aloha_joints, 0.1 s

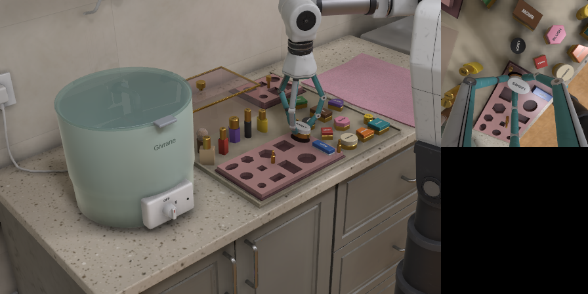R joints 60 47 -69 105 -110 93 63, 457 -158 56, 0 0 -100, -99 17 0, 35, tips 0 -21 198, 21 13 199, -21 13 199. Torso joints 435. Base. Camera -387 1062 879, 58 -63 -51, -75 -66 -4
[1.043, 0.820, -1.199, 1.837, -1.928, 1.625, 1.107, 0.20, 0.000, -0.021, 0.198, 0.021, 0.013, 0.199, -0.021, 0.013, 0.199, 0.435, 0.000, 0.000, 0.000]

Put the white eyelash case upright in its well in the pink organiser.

[1.041, 0.812, -1.205, 1.821, -1.936, 1.625, 1.102, 0.11, 0.000, -0.010, 0.195, 0.000, 0.004, 0.192, 0.000, 0.005, 0.193, 0.435, 0.000, 0.000, 0.000]
